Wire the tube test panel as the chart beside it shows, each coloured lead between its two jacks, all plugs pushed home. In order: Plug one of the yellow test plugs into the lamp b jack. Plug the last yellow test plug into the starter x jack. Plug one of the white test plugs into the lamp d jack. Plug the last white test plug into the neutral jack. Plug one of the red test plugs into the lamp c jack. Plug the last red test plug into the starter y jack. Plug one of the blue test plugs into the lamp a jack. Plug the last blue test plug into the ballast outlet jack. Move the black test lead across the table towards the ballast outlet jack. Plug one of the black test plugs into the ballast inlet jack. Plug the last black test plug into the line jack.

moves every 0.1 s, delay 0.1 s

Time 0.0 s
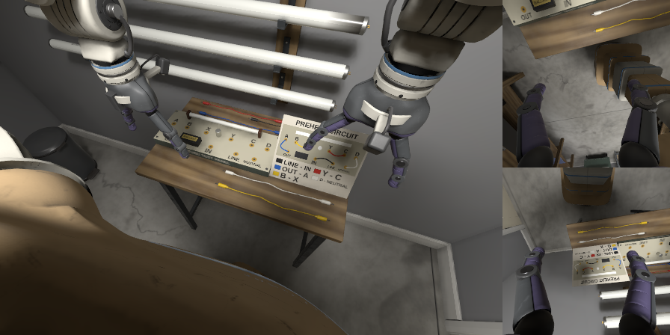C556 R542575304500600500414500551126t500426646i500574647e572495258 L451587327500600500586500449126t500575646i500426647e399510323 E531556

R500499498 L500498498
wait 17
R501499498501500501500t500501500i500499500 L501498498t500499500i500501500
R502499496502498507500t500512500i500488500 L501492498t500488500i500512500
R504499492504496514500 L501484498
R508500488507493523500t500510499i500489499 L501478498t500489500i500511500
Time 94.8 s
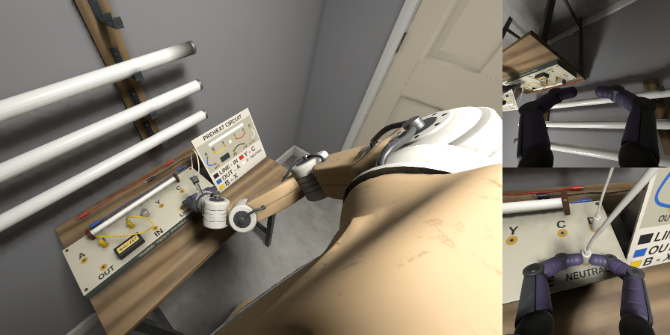C548 R454658361458561567584498554006t500488629i500511630e538596330 L381611223476577560407500462024t500521630i500480631e397528134 E453548

R501498498t500497500i500503500
Rt500494500i500505500
Rt500492500i500508500
Rt500495500
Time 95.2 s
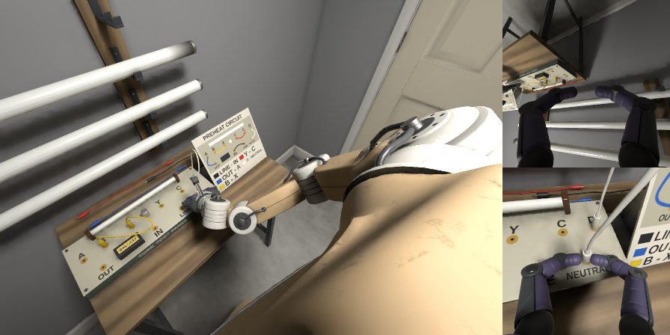C548 R455658360459561567584498554012t500485630i500514631e539597328 L381611223476577559407500462024t500521630i500480631e398527133 E453548

Rt500498500i500504500
Ri500501500
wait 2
R501499501
hold
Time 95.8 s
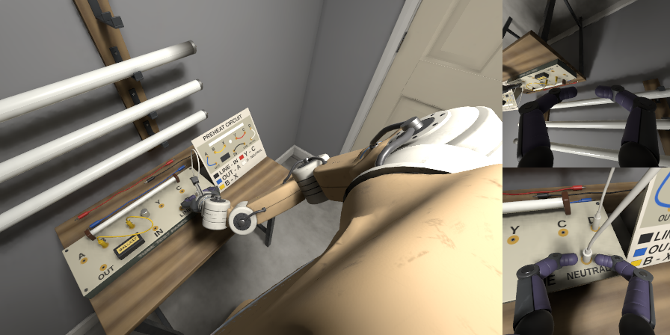C548 R455658360459561567584498554023t500480630i500520631e539597328 L381611223476577560407500462024t500521630i500480631e398527133 E453548

hold
R501498500
hold
hold
R501498499t500501500i500498499 L499496501503495496500t500508501i500492500
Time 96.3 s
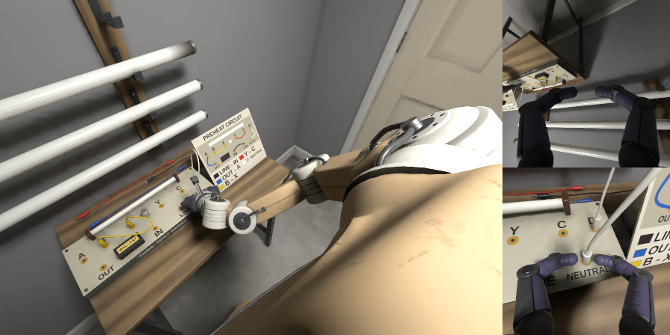C548 R454658360459561567584498554023t500480630i500520631e539596328 L381611223476577560407500462024t500521630i500480631e398527133 E453548

R502497497t500504499i500494498e500503496 L496494503506489491500
R503494494t500502500i500497499e502504496 L493491506510482485500
R506491491t500504499i500494498e503502498 L490489508512477480500t500502499
R509488488t500499501i500502501 L488488510514473476500
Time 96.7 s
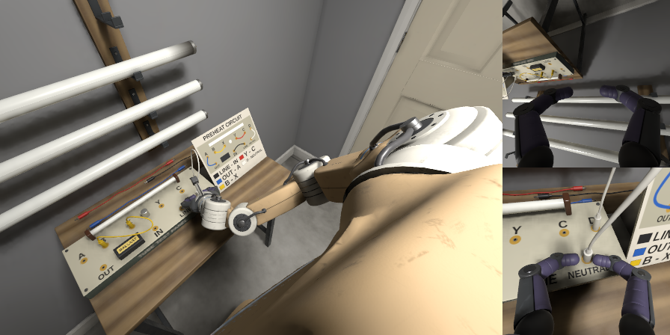C548 R455657359458561567584498554017t500483629i500516629e539597327 L379609224476575562414514451039t500528631i500473631e398527133 E453548

R510487487 L487488511515471475500
R510485485501500499500 L487490511516470474500
R511484486502498498500t500496500i500504501 L486491511516471474500
R512481494505490493500t500497500 L486493511516471473500
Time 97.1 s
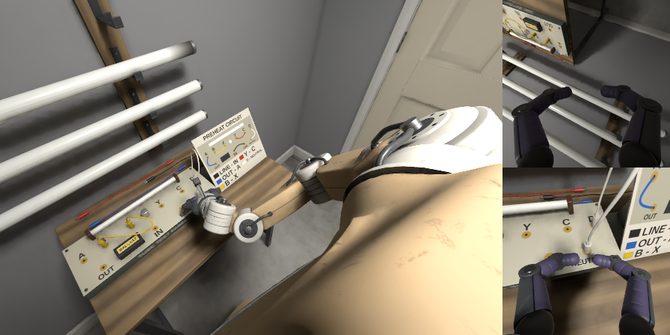C548 R458652354458561567584498554018t500482630i500517630e540596328 L373605229476570567450551430040t500528630i500472631e398529133 E453548

R512481503509482487500 L487494511515472473500
R512477510513475482500 L487495512515473472500
R513474512516471480500i500501500e527469529 L487496511515473472500
R515474512518469478500 L487498511515473472500
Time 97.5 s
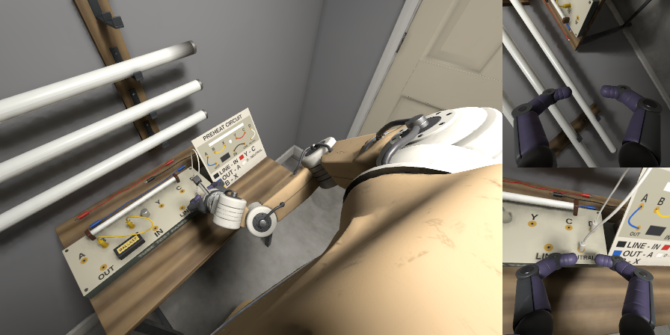C548 R462644353454561564568478570024t500479630i500520631e546590336 L367603234474564572504575434040t500528630i500472631e397537132 E453548

R516475511519468477500 L487499510516473471500
R516476510520469478500 L487499510516473470500
R517477509520468479500 L487500510516473470500
R518479508520468479500 L487502510516474470500
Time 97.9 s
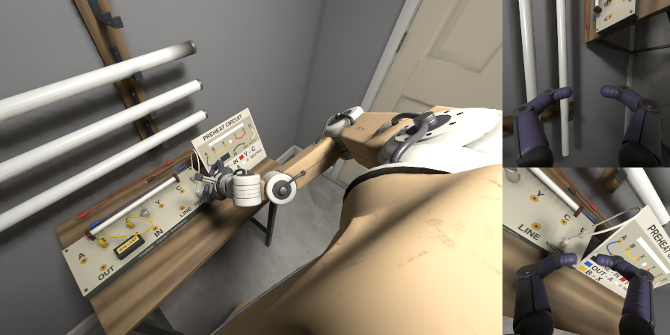C548 R468634358446560559522443579025t500479630i500520631e557576345 L361603238472559576556574462040t500528630i500472631e397548133 E453548

R518481507520469480500 L488503509516475471500
R518482505521469480500 L489504509516475470500
R518484503522469481500 L490504509516476470500
R518484501522468482500 L490505509516477471500
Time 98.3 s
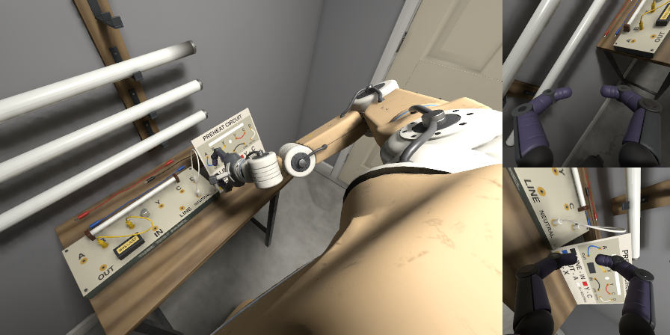C548 R474626361439561551472423558025t500479630i500521631e569563349 L355604242469555578589546503040t500528630i500472631e397558136 E453548

R518485500522468482500 L491505508515478474500
R519485499522468482500 L493503506512483479500
R518486497522468483500 L496502503508489486500
R518487495522468484500 L498500501504494493500
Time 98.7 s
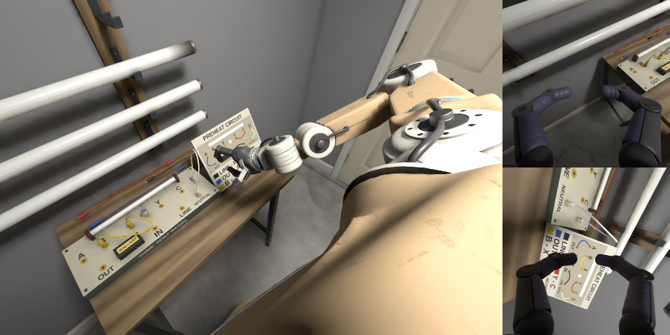C548 R481621361434562542435425511025t500479630i500521631e579553347 L351607246466551579593507536040t500528630i500472631e398567139 E453548

R518488494522467484500
R519488492522468484500
R519489491522468484500
R519489490523467484500 L501499499
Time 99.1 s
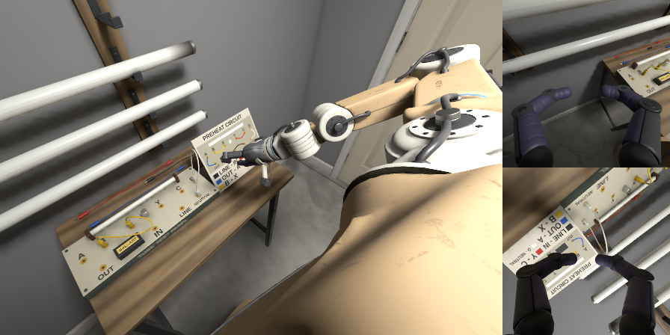C548 R488616358432566532427446458025t500479630i500521631e588546344 L350607246465550579591500541040t500528630i500472631e399569140 E453548

R519490489522467484500
R518491488521469485500
R517492488520471486500
R514495490515478489500
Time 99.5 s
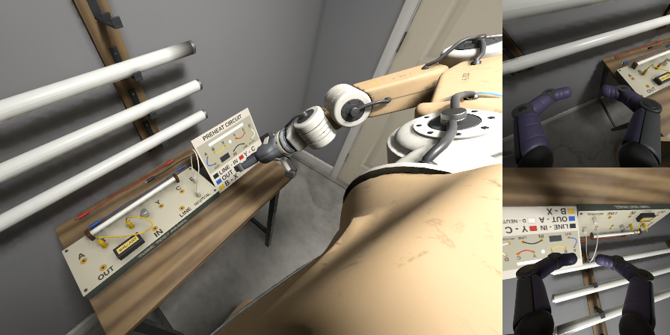C548 R496612354435572523449481416025t500479630i500521631e594540340 L350607246465550579591500541040t500528630i500472631e399569140 E453548

R510496493510484492500
R505497497505492495500
hold
hold
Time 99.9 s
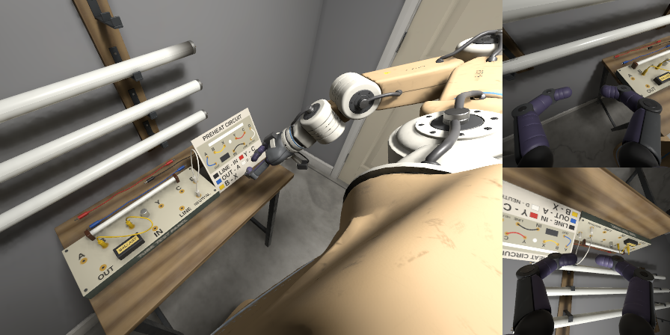C548 R500611351439576520469500405025t500479630i500521631e596539338 L350607246465550579591500541040t500528630i500472631e399569140 E453548

L501498499501500500500
hold
hold
hold
